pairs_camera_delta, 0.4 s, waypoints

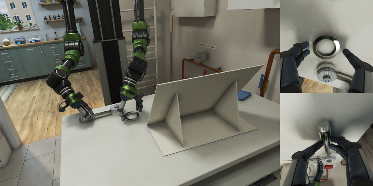R -250 114 873, 51 69 52, -37 -37 85, 15, tips 0 -17 145, 12 17 146, -12 14 145. L -43 99 856, 8 90 43, -69 36 -62, 88, tips 0 53 145, 12 -52 147, -12 -52 146. Base. Camera 480, -8 -90 -43

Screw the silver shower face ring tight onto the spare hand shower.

R: position x=+1 y=+0 z=+0 rotation rx=+0.0 ry=-0.1 rz=+0.1 grip=-14 thumb thumb_x=+0 thumb_y=+18 thumb_z=-8 index index_x=+0 index_y=-19 index_z=-9 middle middle_x=+0 middle_y=-12 middle_z=-5 | L: position x=+1 y=+9 z=+4 rotation rx=+0.1 ry=+0.1 rz=+0.2 thumb thumb_x=+0 thumb_y=+0 thumb_z=+0 index index_x=+0 index_y=+0 index_z=-1 middle middle_x=+0 middle_y=+0 middle_z=+0 | base forward=+0 left=+0 turn_left=+0.0
